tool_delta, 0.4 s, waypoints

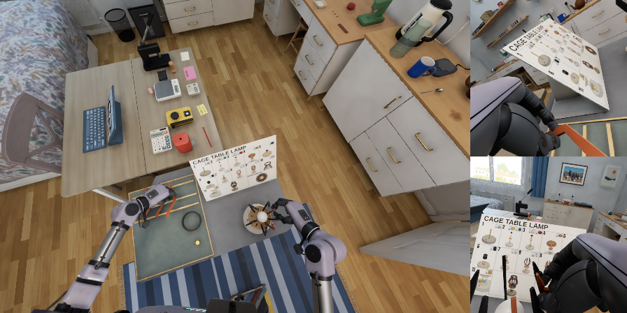R 161 734 54, -51 85 12, -10 -20 98, 8, tips 15 35 124, 22 59 125, 5 58 125, -12 42 57, -28 40 52. L -303 866 132, 21 97 12, -65 23 -72, 0, tips 15 -38 124, 21 -55 125, 5 -45 62, -12 -43 56, -28 -40 51. Base. Head 5 69. Camera 1006, 0 93 36, 100 0 0

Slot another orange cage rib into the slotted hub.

R491515468501500499507t500496500i501503500m500504500r500498508l500499506 L573444464512534504500t507472487i498527486m500500500r500500500l500501501 B500500500
